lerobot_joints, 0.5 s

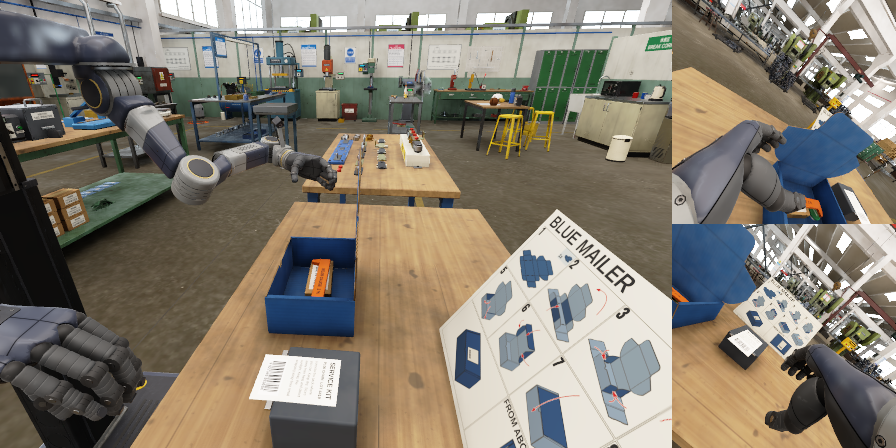R joints 80 14 -29 114 52 -82 -43, 425 -403 967, 38 1 -92, 92 12 38, 64, tips 15 8 125, 21 87 126, 4 87 125, -13 86 122, -27 88 109. L joints -17 51 84 84 28 -105 -10, 565 222 1011, 20 -95 -24, -98 -21 0, 79, tips 15 0 124, 21 -93 126, 4 -95 125, -12 -95 121, -28 -95 107. Torso joints 600. Base. Camera 684 -624 1262, -6 91 -41, 100 7 0
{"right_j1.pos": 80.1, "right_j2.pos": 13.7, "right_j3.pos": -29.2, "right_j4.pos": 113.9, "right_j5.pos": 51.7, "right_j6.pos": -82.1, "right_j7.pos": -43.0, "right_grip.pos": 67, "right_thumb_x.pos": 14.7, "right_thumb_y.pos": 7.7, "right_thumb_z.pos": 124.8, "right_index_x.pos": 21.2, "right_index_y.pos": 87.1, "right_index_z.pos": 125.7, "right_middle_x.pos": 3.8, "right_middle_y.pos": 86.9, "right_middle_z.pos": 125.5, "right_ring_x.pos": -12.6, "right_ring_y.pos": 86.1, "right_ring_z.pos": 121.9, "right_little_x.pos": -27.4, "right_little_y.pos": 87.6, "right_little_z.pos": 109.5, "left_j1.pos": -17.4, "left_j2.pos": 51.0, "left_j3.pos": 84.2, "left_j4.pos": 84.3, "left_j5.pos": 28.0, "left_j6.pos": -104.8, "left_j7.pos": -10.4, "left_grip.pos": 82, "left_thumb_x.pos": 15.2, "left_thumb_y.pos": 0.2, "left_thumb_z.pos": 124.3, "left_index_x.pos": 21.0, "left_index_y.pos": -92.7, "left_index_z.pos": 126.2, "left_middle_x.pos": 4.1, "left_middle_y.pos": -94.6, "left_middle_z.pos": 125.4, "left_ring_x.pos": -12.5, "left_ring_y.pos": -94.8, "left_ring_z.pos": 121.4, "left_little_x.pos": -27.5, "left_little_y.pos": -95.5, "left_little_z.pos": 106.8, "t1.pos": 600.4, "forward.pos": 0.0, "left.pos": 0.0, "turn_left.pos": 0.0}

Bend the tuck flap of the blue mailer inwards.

{"right_j1.pos": 63.5, "right_j2.pos": 12.0, "right_j3.pos": -36.8, "right_j4.pos": 117.2, "right_j5.pos": 35.9, "right_j6.pos": -63.0, "right_j7.pos": -25.5, "right_grip.pos": 73, "right_thumb_x.pos": 14.7, "right_thumb_y.pos": 4.0, "right_thumb_z.pos": 124.1, "right_index_x.pos": 21.2, "right_index_y.pos": 89.5, "right_index_z.pos": 125.5, "right_middle_x.pos": 3.5, "right_middle_y.pos": 89.2, "right_middle_z.pos": 125.3, "right_ring_x.pos": -12.6, "right_ring_y.pos": 89.5, "right_ring_z.pos": 121.8, "right_little_x.pos": -27.4, "right_little_y.pos": 91.4, "right_little_z.pos": 108.6, "left_j1.pos": -13.4, "left_j2.pos": 53.8, "left_j3.pos": 80.1, "left_j4.pos": 74.1, "left_j5.pos": 25.7, "left_j6.pos": -97.7, "left_j7.pos": -11.7, "left_grip.pos": 39, "left_thumb_x.pos": 15.1, "left_thumb_y.pos": -22.0, "left_thumb_z.pos": 124.4, "left_index_x.pos": 21.0, "left_index_y.pos": -72.8, "left_index_z.pos": 125.4, "left_middle_x.pos": 4.1, "left_middle_y.pos": -71.1, "left_middle_z.pos": 125.5, "left_ring_x.pos": -12.5, "left_ring_y.pos": -71.2, "left_ring_z.pos": 121.4, "left_little_x.pos": -27.4, "left_little_y.pos": -71.9, "left_little_z.pos": 109.1, "t1.pos": 600.4, "forward.pos": 0.2, "left.pos": 0.2, "turn_left.pos": 0.0}
